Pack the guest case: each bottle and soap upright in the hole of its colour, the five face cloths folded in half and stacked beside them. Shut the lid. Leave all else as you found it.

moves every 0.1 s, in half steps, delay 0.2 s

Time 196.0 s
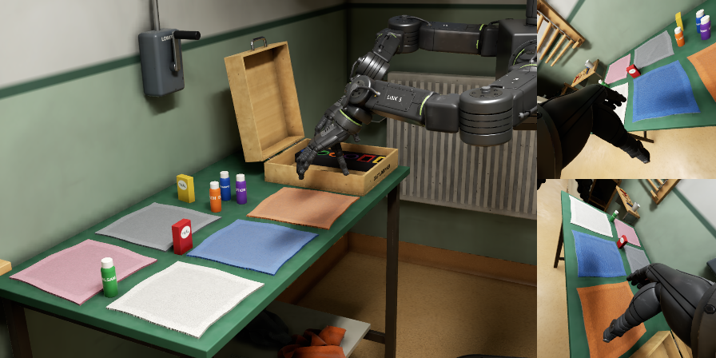C519 R538622673500600500403500476081t513490603i518589604m503590605r489590602l476588586e593565746 L523622611500600500600500498081t513510603i518411604m503410605r489410602l476412586e594577551

B506511495
R502500500 B511520492
B515527490
B518533487
B521539484
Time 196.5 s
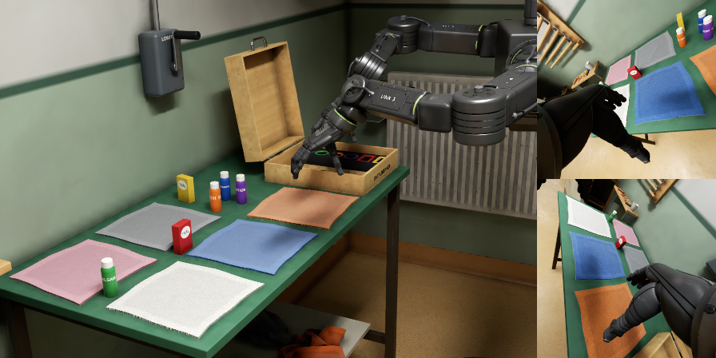C519 R533622670500600500402500479081t513490603i518589604m503590605r489590602l476588586e590565741 L517621609500600500600500496081t513510603i518411604m503410605r489410602l476412586e586577546

B525545481
B528550479
B530554478
B532557477
B533559476
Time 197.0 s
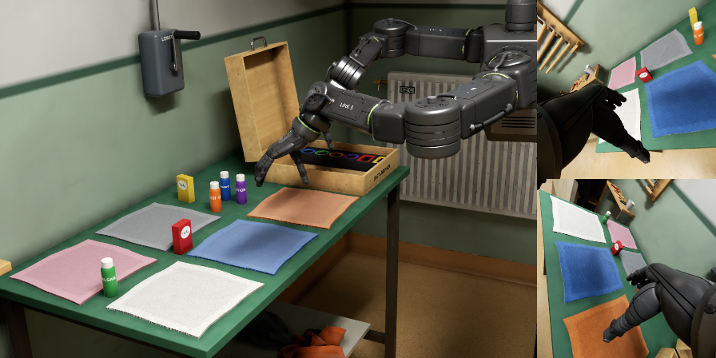C519 R513622656500600500401500487081t513490603i518589604m503590605r489590602l476588586e577565725 L492622597500600500599500488081t513510603i518411604m503410605r489410602l476412586e559577531

B534561475
B534561475
B534560475
B533559476
B532557477
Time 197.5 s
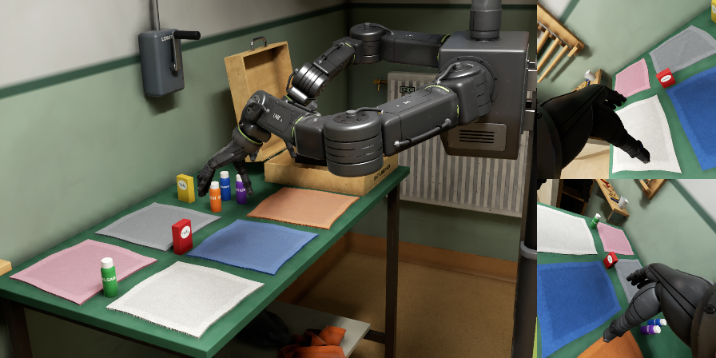C519 R490622644500600500400500495081t513490603i518589604m503590605r489590602l476588586e558565706 L464622586500600500598500479081t513510603i518411604m503410605r489410602l476412586e522577514

B530554478
B528550479
B525545481
B522539484
B518532487
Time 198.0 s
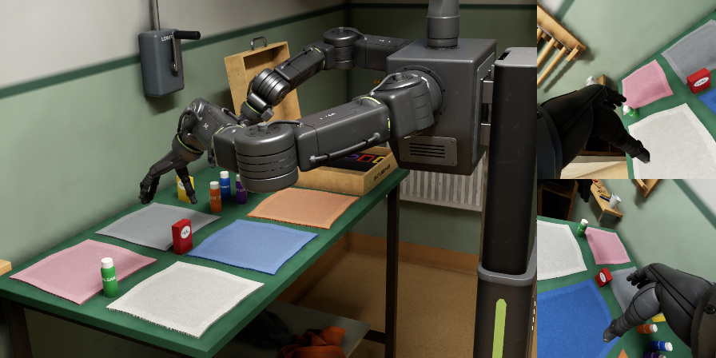C519 R467622634500600500400500503081t513490603i518589604m503590605r489590602l476588586e541565691 L437622579501600500596500471081t513510603i518411604m503410605r489410602l476412586e489577502

B514526490
B510519492
B506512495
hold
hold
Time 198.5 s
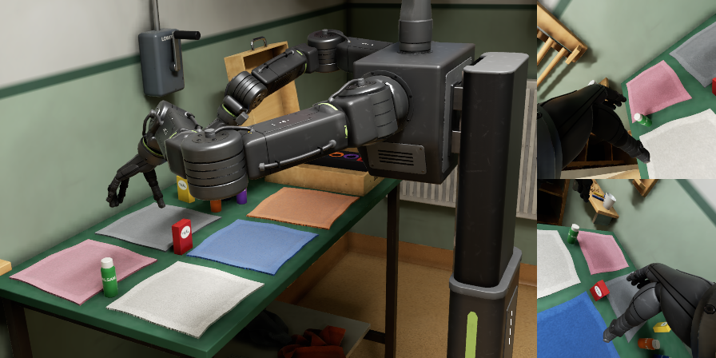C519 R457622630500600500400500507081t513490603i518589604m503590605r489590602l476588586e533565684 L424622576500600500595500468081t513510603i518411604m503410605r489410602l476412586e474577497

hold
hold
hold
hold
hold
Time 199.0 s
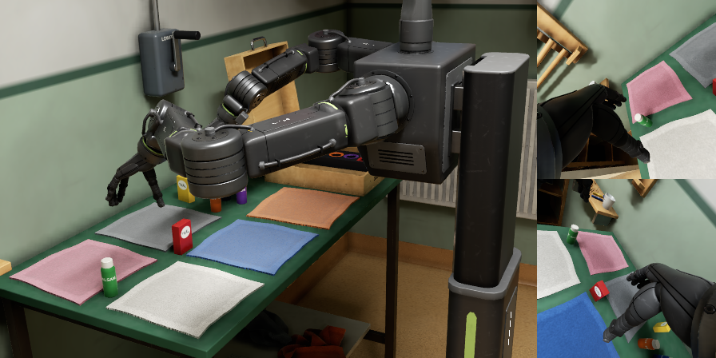C519 R458622630500600500400500507081t513490603i518589604m503590605r489590602l476588586e532565684 L425622577500600500595500468081t513510603i518411604m503410605r489410602l476412586e474577497

hold
hold
hold
Li501500500r500509501l500502501
Lm501500500r500536495l502520506
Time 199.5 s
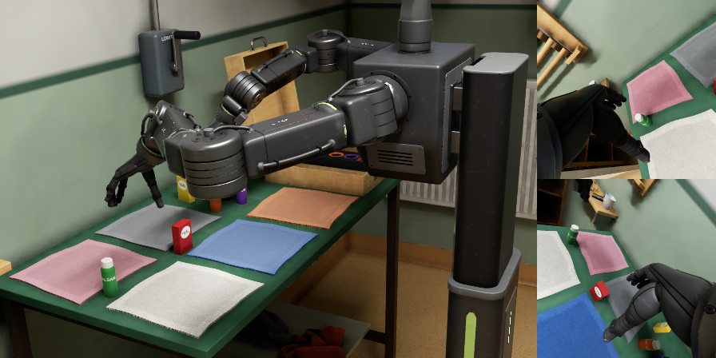C519 R457622630500600500400500507081t513490603i518589604m503590605r489590602l476588586e532565684 L425622576500600500595500468081t513510603i518411604m503410605r489410602l476412586e474577497

Li502500500m502500500r502554473l505545497
Lr502544456l506552474
Lr502521460l504534460
hold
Ll500500487
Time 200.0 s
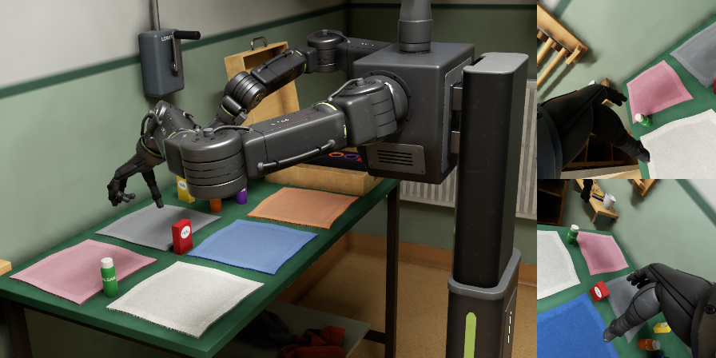C519 R457622630500600500400500507081t513490603i518589604m503590605r489590602l476588586e532565684 L425622576500600500595500468081t513511603i520411604m505410605r491466560l482468559e474577497

Ll501500498
Lr500500498l500500498
Ri501500500r500491501l500498501
Rm501500500r500464495l502480506 Lr500500499
Ri502500500m502500500r502446473l505455497
Rr502456456l506448473
Rl504466460
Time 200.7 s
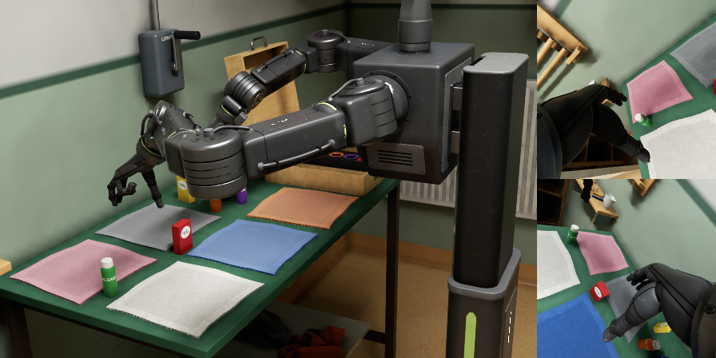C519 R457622630500600500400500507081t513490603i519589604m504590605r489567602l477576590e532565684 L425622576500600500595500468081t513511603i520411604m505410605r491467555l482468551e474577497

hold
Rl500500487
Rr500500498l501500498
R502500500r500500498l500500498 L502500500
R498504500500502500500i500498501r500500496 L498502500i500502501
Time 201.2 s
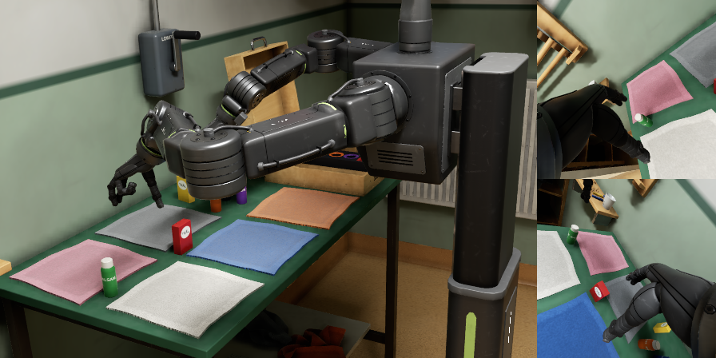C519 R457622630500600500400500507081t513489603i520589604m505590605r491533559l482532552e532565684 L425622576500600500595500468081t513511603i520411604m505410605r491467555l482468551e474577497

R494512499500506500500t500503501i500497501m500499500 L494508499500502500500t500497501i500503501m500501500
R487518498500512500500t500508502i500494502m500496501l500500498 L486516501500504500500t500492502i500506502m500504501r500499499l501499498
R479528498500516500500t500504501i500497500m500495500l501500500 L478524500500508500500t500496501i500503500m500505500r500499500l501500499
R471538496500522500500t500507502i500496501m500495500l501500500 L471530500500510500500t500489502i500506501m500507500r500500499
R467544496500524502500t500514502i500492501m500492500r500501498l500501498 L465536499500510502500t500498500i500500499m500501500r500500501
R464546495500526502500t500502500i500501499m500497500r500501500l500501500 L463538499500510502500t500498500i500499499m500503500
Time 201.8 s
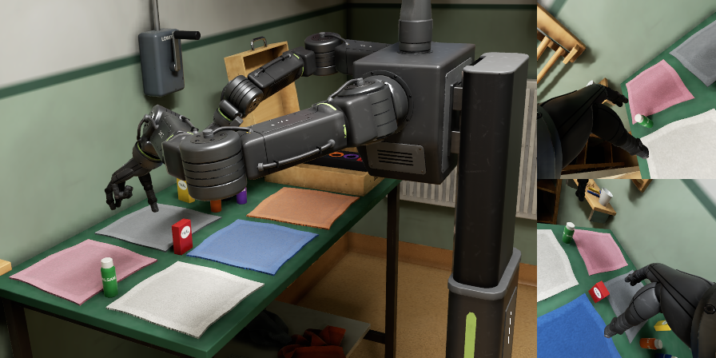C519 R454625630501600500401501514077t513495605i520583606m505586606r491533555l482532550e529568680 L422625576501600500594499465077t513505605i520417606m505415606r492466555l482467550e474578498

R464548495500526502500t500500499i500504498m500496500r500500501l500500501 L463540499500510502500t500499499i500496498m500504500
R462548495500528502500t500496498i500506497m500497499 L463538497500510502500i500497498
R462548495500528502500t500500499i501499498m500496500 L463540497500510502500t500497499i501503498m500504499
R464548495500528502500t500502499i501496498m500496500e471532445 L463540499500510502500t500499500i501502499m500501500
R467550496500524502500t500504500i500493499m500495500e473532444 L465542499498510502500t500489501i500499500m500505500r500500499
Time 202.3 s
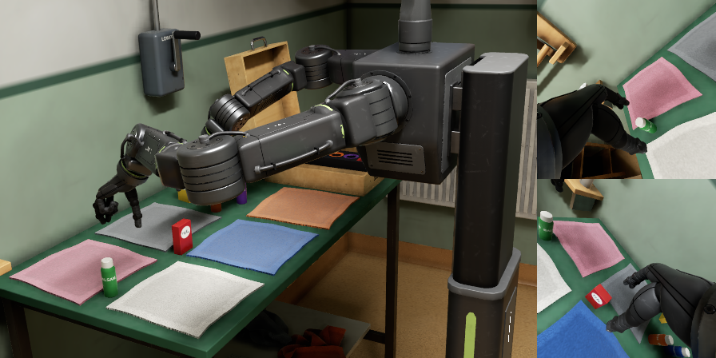C519 R445637629500600500406500534067t513500605i519579606m505578605r492533556l482533550e523576671 L413634576500600500590500457066t513500605i519421607m505421605r492466556l482467550e472581501

R471556496500522500500t500505500i500496500m500495500e476534444 L469546500498510500500t500497500i500495499m500503500r500501500
R475562497500518500500t500506500i500495500m500495500e484542448 L475552499500508500500t500496500i500502499m500505500r500501500
R483568497500514502500i500496500m500495500e491560455 L482560500t500499499i500506498m500505500r500500501
R492568500t500505500i500495500m500496500e502566469 L490560500500504502500t500497500i500504498m500505500
R498562500500504502500t500505500i500498500e507568476 L496556501t499496500i500506499m500505500r500499500
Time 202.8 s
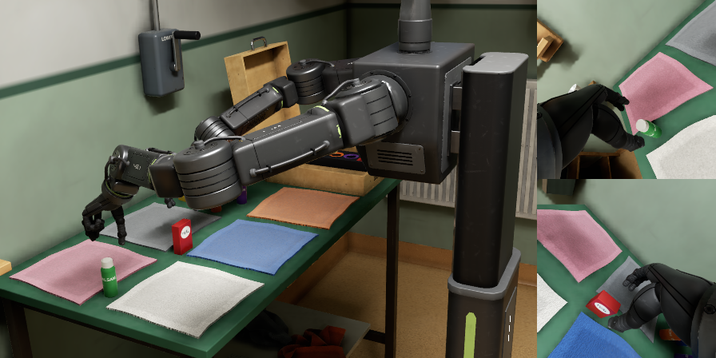C519 R439649628501600500412501548052t513507604i520571605m505571605r492533556l482533550e519583661 L406645576500600500588500452056t513494605i520424606m505426605r492467556l482467550e471585505

R502548502t500513499i500494500m500494499r500500498l500500498e509558482 L502544502m500504500
R504534501t500502500i500499500m500499500r500500499l500500499e507544484 L504532501t500497500i500506500
R504520501t500506500i500496500m500496500e506528491 L504518499t500497500i500501500
Rt500495500i500501500m500502500r500500501l500500501 Lt501491499i500504500m500505499r500500498l500499499
Ri500501500m500501500 Lt500500499i500502500m500501500r500501500l500500501
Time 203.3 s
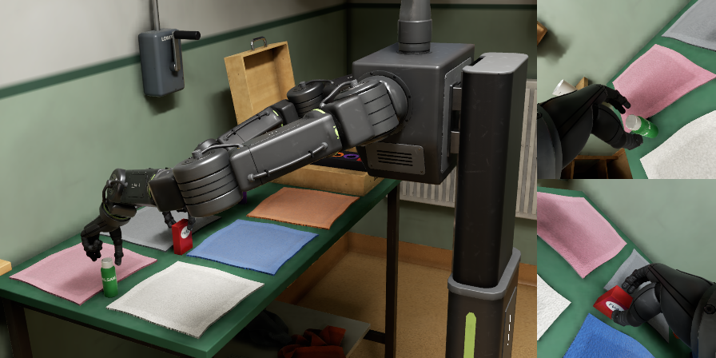C519 R438658628500600500413500549039t513515604i520566605m505566605r492533555l482533549e520594657 L405653576500600500587500451046t513489605i520431605m505432605r492466556l482467550e471588507

Lt500502500m500499500r500500501l500500501
L502498502r500500501
Lm500499500
Rt500504500i500497500m500497500 Lt500497500i500503500m500503500
Rt500505500i500495500m500495500 Lt500495500i500505500m500505500
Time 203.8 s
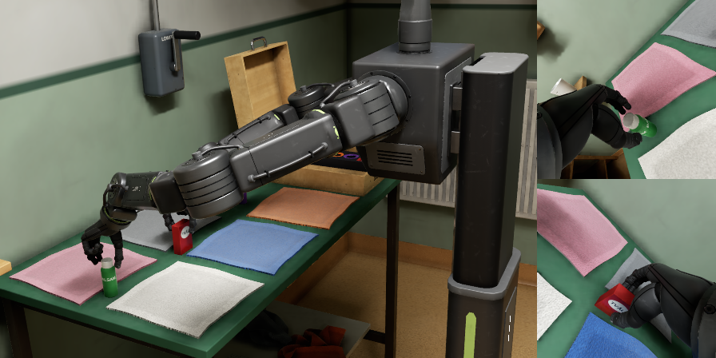C519 R438659628500600500413500549044t513511604i520567605m505567605r492533556l482533550e521595657 L405654576500600500587500451044t513489604i520433605m505432605r492466556l482467550e471588507

Rt500505500i500495500 Lt500495500i500505500
Rt500505500i500495500m500495500 Lt500495500i500505500m500505500
Ri500495500m500495500 Lt500496500i500505500m500505500
Rt500503500i500495500 Lt500496500i500505500
Rt500503500i500495500m500495500 Lt500496500i500505500m500505500
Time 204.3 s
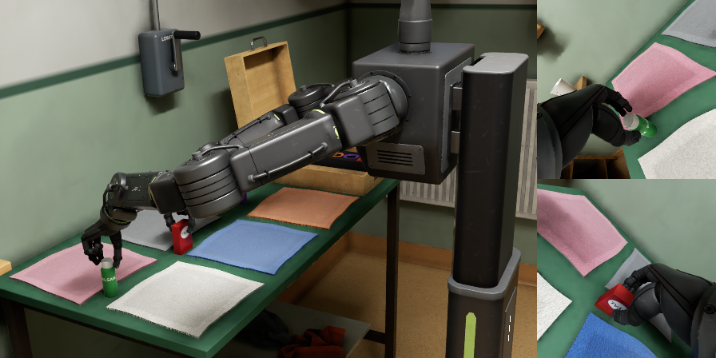C519 R438659628500600500413500549029t513518604i520559605m505559605r492533556l482533550e521595657 L405654576500600500587500451029t513482604i520440605m505440605r492466556l482467550e471588507

Rt500503500i500495500m500496500 Lt500496500i500505500m500505500
Rt500504500i500495500m500495500 Lt500496500i500505500
Rt500504500i500495500m500495500 Lt500496500i500505500m500505500
Rt500504500i500495500m500495500 Lt499500500m500505500
Rt500501500i500499500m500499500 Lt500498500i500502500m500501500
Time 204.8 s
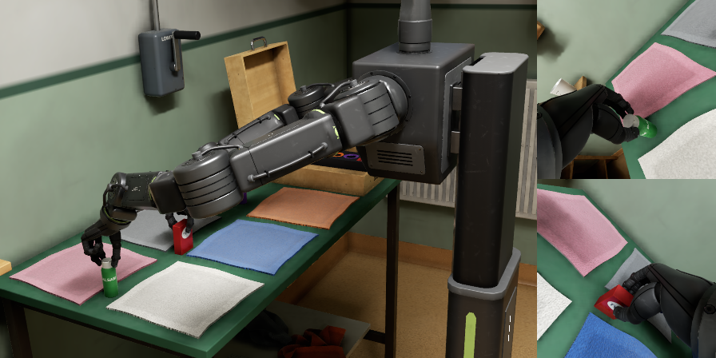C519 R438659628500600500413500549020t513521604i520553606m505554605r492533556l482533550e521595657 L405654576500600500587500451020t513478605i520446606m505445605r492466556l482467550e471588507

Rt500507499i499497499m500498499r500500499l501500499 Lt501492498i499503499m500501499r500500499l500500499
Rt501513497i499495498m500496498r500500497l501500498 Lt501485496i499505498m500503498r500500497l500500498
Rt501516495i499493497m500494497 Lt502483495i499507497m500506497l501500498
Rt501514496l501500498 Ll501500498
Rt501515496i499491498m500492497r500500498l501500498 Li499509497m500508497r500500498l501500498
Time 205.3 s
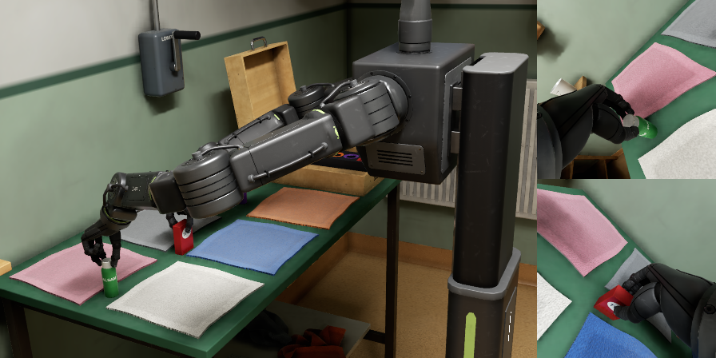C519 R438659628500600500413500549018t513523604i520552605m505553605r492533553l482533548e520595657 L405654576500600500587500451018t513477604i520447605m505446605r492466554l482467549e471588507

Ri499491498r500500498 Lt501485496r500500498
Rr500500498l500500498 Lr500500498l500500498
hold
Rr500500498l500500498 Lr500500498l500500498
hold
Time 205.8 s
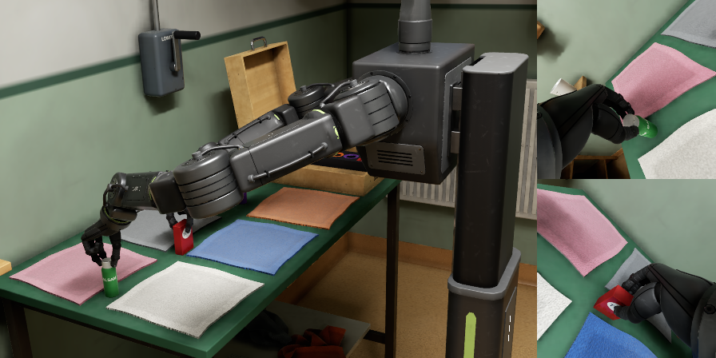C519 R438659628500600500413500549017t513522604i521552606m506552605r492533550l482533545e521595657 L405654576500600500587500451017t513477604i520448605m505447605r492467550l482467545e471588507

hold
Rt502516495r500501498l500501499 L504496501i498508498r500499498l500499499
hold
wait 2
R502492500 L504492501r499499499l500499499
R502484500t502516496r500501499l500501499e500502498 L504484501
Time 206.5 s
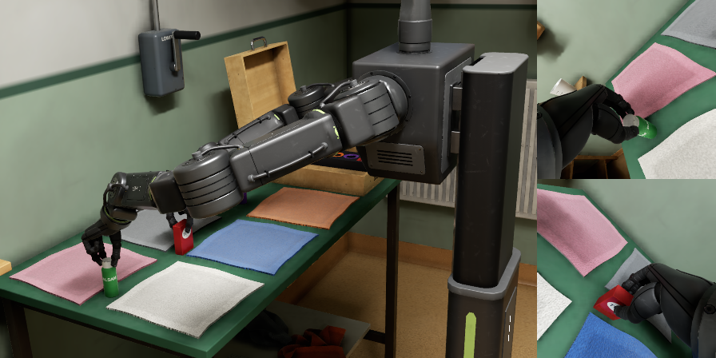C519 R438659628500600500413500549017t513522604i521552606m506552605r492534548l482534544e521595657 L405654576500600500587500451017t513477604i520447606m505447605r492466548l482466544e471588507

R502468502 L504468501
R504452501 L504452501
R509430502500498500500 L506432501
R515418503500496500500r499501500 L513418502
R535420509500490500500e510456551 L531418502500502500500
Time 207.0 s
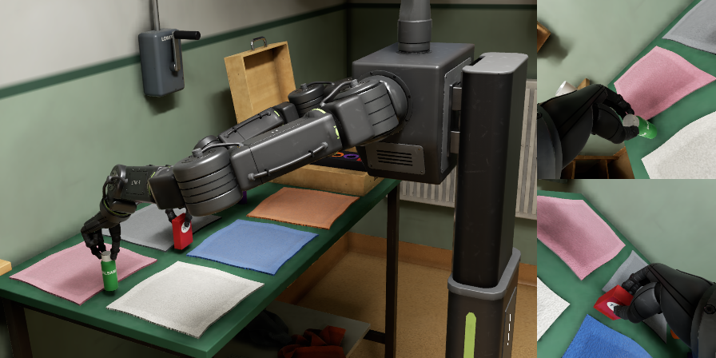C519 R438651628500600500413500549017t513522605i521552606m506552605r492535547l482535543e521593660 L406646576499600500587500451017t513477604i520447606m505447605r491465547l482465543e471586505

R558432513500484500500e522452569 L551428502500504500500
R577450519500478500500e533446581 L572446504500506500500
R590466521500472500500e544452585 L586460503500506500500
R596476524500470498500e551460584 L595472504500506498500
R600480523500470498500 L596476503500506498500
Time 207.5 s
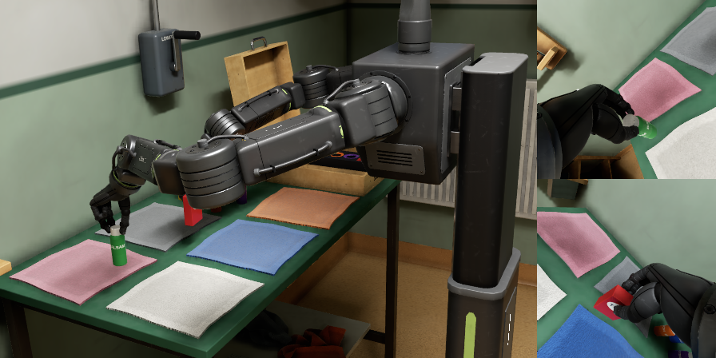C519 R449639630499600500408499539017t513522605i521552606m506552605r491536547l482535543e526583674 L415634576499600500586501449017t513477604i520447606m505447605r491465547l482465543e474581499

R600482523500470498500 L596478503500508498500
R600482523500470498500 L597478505500508498500
R598482523500470498500 L596478503500508498500
R596482524500470498500 L595478504500508500500e516486478
R587484519500472498500 L586480503
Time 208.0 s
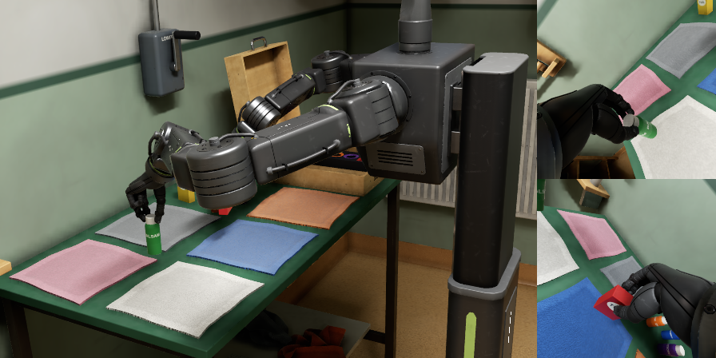C519 R470635635499600500401499516017t513522605i521552606m506552605r491536547l482535543e539579690 L437629577499600500583500444017t513477604i520447606m505447605r491465547l482465543e478579492

R575488516500478498500 L572484502500506500500
R553492512500484498500 L553490502500504498500
R536494509500490498500 L535492501
R519496504500494498500
hold
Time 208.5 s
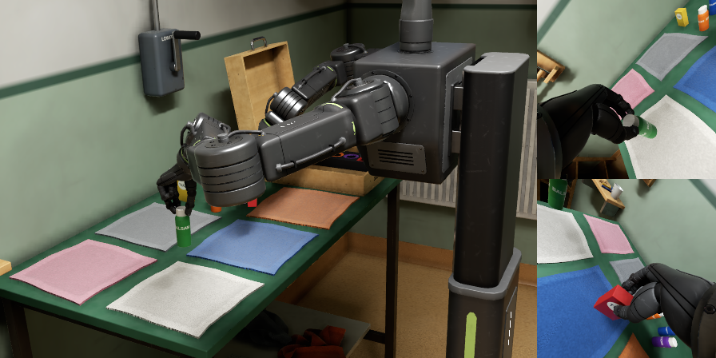C519 R483633638500600500400500503017t513522605i521552606m506552605r491536547l482535543e550576698 L449627577499600500581500442017t513477604i520447606m505447605r491465547l482465543e481577489

R504498501 L506498501
hold
Rt503516495r500501499
hold
B501498498
B502491494
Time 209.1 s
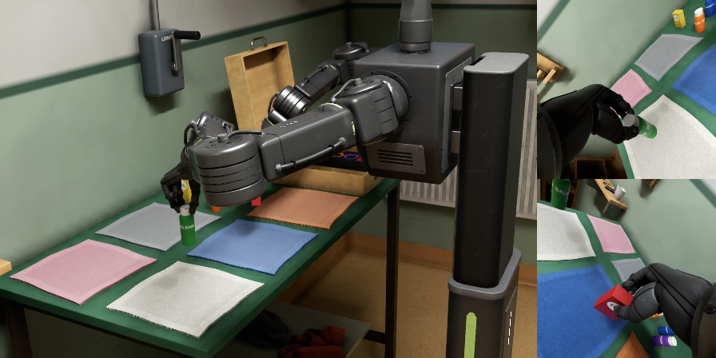C519 R483633638500600500400500502017t514522605i521552606m506552605r491536547l482535543e551576699 L449627577500600500581500442017t513477604i520447606m505447605r491465547l482465543e481577489

B505482487
B508473479
B510464472
B512456467
B514449462
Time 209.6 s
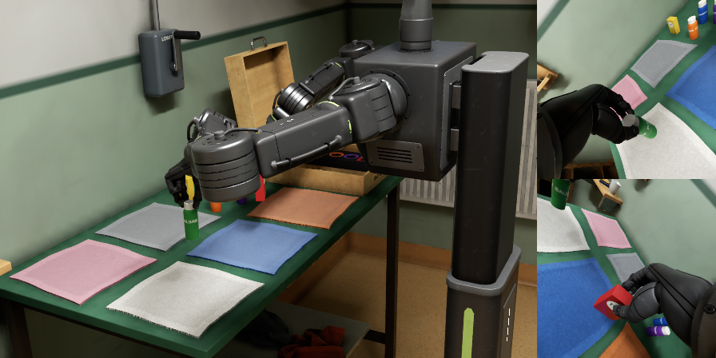C519 R488633651500600500400500507017t515522604i521552606m506552605r491536547l482535543e562576712 L451627592500600500578500438017t513477604i520447606m505447605r491465547l482465543e478577507

B515444457
B516439453
B516436451
B517434450
Rt500516496i498491497 B517434449
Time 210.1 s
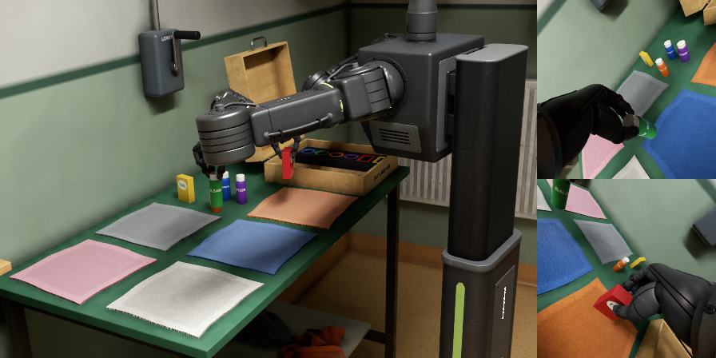C519 R513633700500600500403500524017t515522604i521552606m506552605r491536547l482535543e593576743 L466627648500600500566500425017t513477604i520447606m505447605r491465547l482465543e477577555

B517435450
L502498498 B516437452
B515441455
B514446459
B513452464
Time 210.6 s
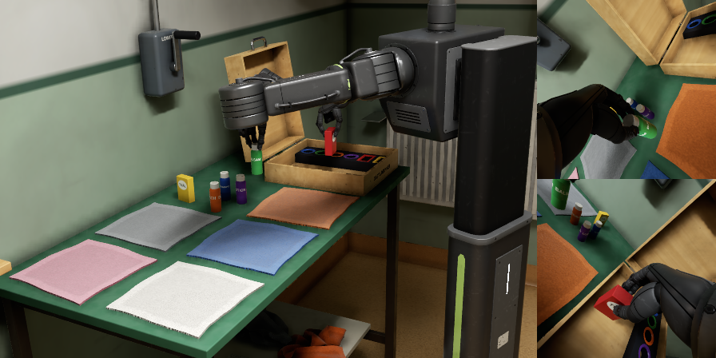C519 R544633741500600500409500540017t514522605i520552606m506552605r491536547l482535543e634576772 L489627698500600500552500415017t513477604i520447606m505447605r491465547l482465543e485577608

B511459469
B509468475
B507477482
B504486489
hold
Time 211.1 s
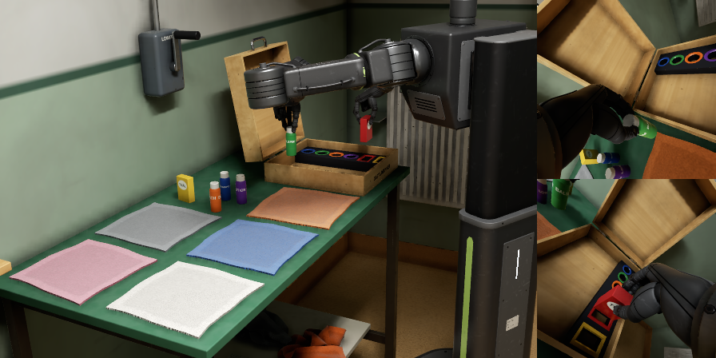C519 R571633767500600500414500551017t514522605i520552606m506552605r491536547l482535543e660576785 L511626730500600500542500409017t513477604i520447606m505447605r491465547l482465543e495577638

hold
hold
hold
hold
hold
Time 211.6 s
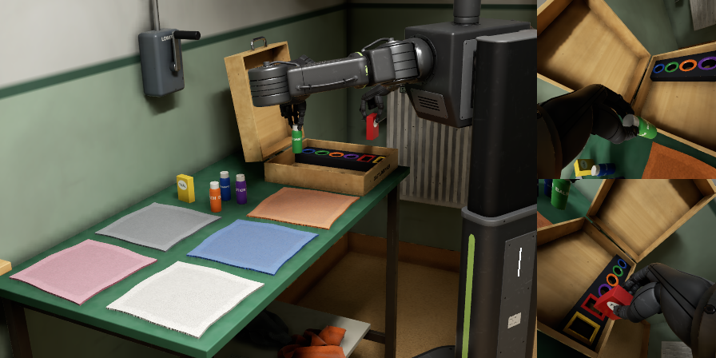C519 R573633768500600500415500552017t514522605i520552606m506552605r491536547l482535543e662576786 L513627732500600500541500409017t513477604i520447606m505447605r491465547l482465543e495577640

hold
hold
hold
R500502500
R498506500
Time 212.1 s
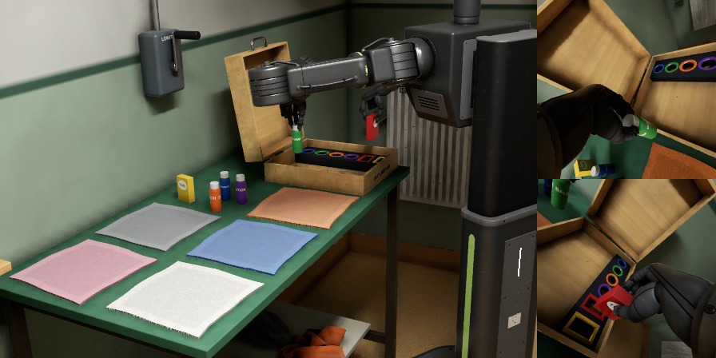C519 R573633768500600500415500552017t514522605i520552606m506552605r491536547l482535543e662576786 L513627733500600500541500409017t513477604i520447606m505447605r491465547l482465543e496577640

R494514501
R490520502
R487530505498498500500
R485540505
R487546505
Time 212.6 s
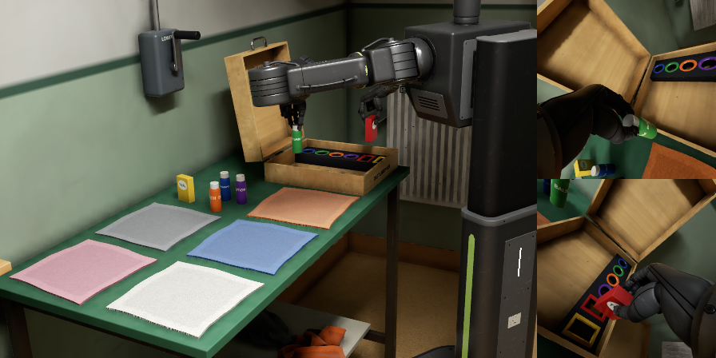C519 R571636769500600500415500552017t514522605i520552606m506552605r491536547l482535543e661578786 L513627733500600500541500409017t513477604i520447606m505447605r491465547l482465543e496577640

R489550504
R494544501
R498538500
R502526500
R504518499
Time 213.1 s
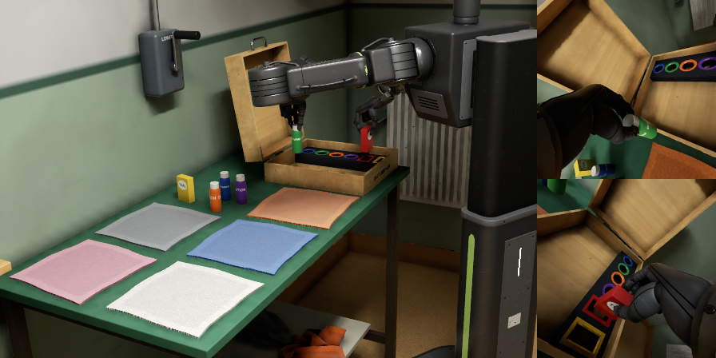C519 R569646770500600499414501551017t514522605i520552606m506552605r491536547l482535543e658584785 L513627733500600500541500409017t513477604i520447606m505447605r491465547l482465543e496577640

hold
hold
hold
hold
R502500498
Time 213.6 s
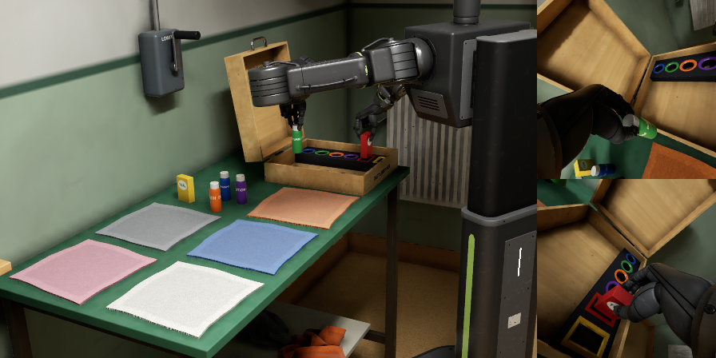C519 R569648770500600499414501551017t514522605i520552606m506552605r491536547l482535543e658586785 L513627733500600500541500409017t513477604i520447606m505447605r491465547l482465543e496577640

R502502498
R502506500
R502510500e498500500
R502512500
R502512500
R502512500
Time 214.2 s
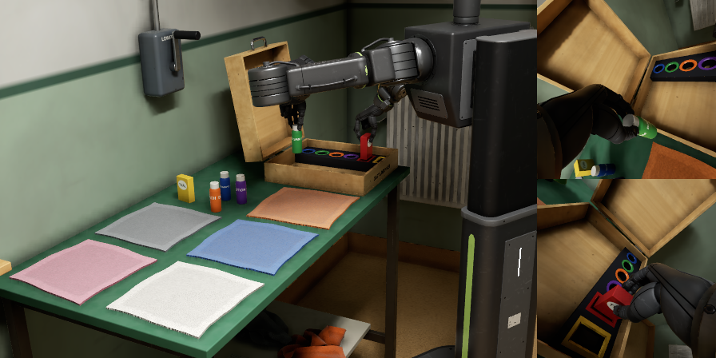C519 R569650770500600499414501551017t514522605i520552606m506552605r491536547l482535543e658586785 L513627733500600500541500409017t513477604i520447606m505447605r491465547l482465543e496577640

R502514500t502517495i499492497m499494498
R504514497
R504514497
R502512498
R502512500
